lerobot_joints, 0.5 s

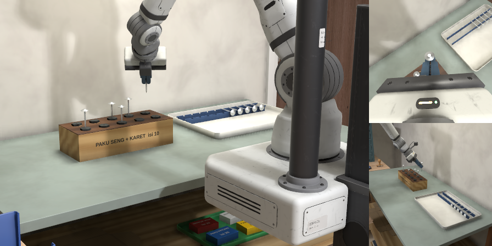R joints -15 26 117 -83 32 121, 637 37 176, 59 -38 -71, -55 -84 0, 2. Torso joints 574. Base. Camera -813 948 506, 78 -56 -26, -58 -81 0
{"j1.pos": -15.3, "j2.pos": 26.0, "j3.pos": 116.8, "j4.pos": -83.2, "j5.pos": 31.8, "j6.pos": 120.9, "grip.pos": 2, "t1.pos": 574.3, "forward.pos": 0.0, "left.pos": 0.0, "turn_left.pos": 0.0}

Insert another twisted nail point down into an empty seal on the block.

{"j1.pos": -15.8, "j2.pos": 31.6, "j3.pos": 118.2, "j4.pos": -95.8, "j5.pos": 31.6, "j6.pos": 135.0, "grip.pos": 0, "t1.pos": 574.3, "forward.pos": 0.1, "left.pos": 0.0, "turn_left.pos": 0.0}
